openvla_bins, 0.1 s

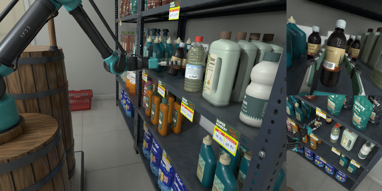R 184 -196 1025, 99 -8 15, 16 37 -91, 59. Camera 1130, 4 -94 -34

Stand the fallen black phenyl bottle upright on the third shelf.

127 129 130 129 129 115 107
